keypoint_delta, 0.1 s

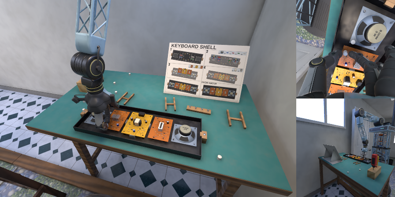R -210 475 465, 0 100 0, 2 0 100, 18, tips 0 -22 176, 30 116 164, 0 19 179, -30 112 168. Base. Camera 523, -2 60 80, 100 4 0

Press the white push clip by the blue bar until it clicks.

R500495500500499496500499505t500500500i500506495m500501500r500507494 B500500500
